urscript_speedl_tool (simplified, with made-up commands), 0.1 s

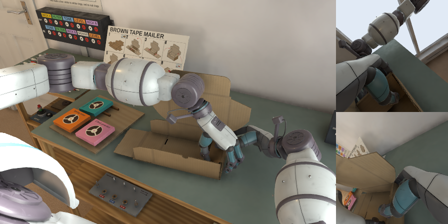R 145 657 703, -93 34 10, 22 32 92, 48, tips 38 11 153, 22 104 155, 8 55 81. L 118 659 616, 0 100 1, -84 0 54, 49, tips 21 -19 153, 30 -88 154, 6 -88 154. Base. Camera 710, -4 59 81, 100 6 0

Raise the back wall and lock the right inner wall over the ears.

right: speedl(in_tool([0.000, 0.000, 0.000, 0.00, 0.00, 0.00]), a=5)
right: rq_move(183)
right: set_thumb([-0.002, -0.013, 0.000])
right: set_index([0.000, 0.000, 0.000])
right: set_middle([0.000, -0.005, 0.020])
left: speedl(in_tool([-0.002, -0.007, 0.015, 0.00, 0.00, 0.00]), a=5)
left: rq_move(158)
left: set_thumb([0.000, 0.000, 0.000])
left: set_index([0.000, 0.013, 0.000])
left: set_middle([0.000, 0.016, 0.000])
set_base([0.000, 0.000, 0.00])
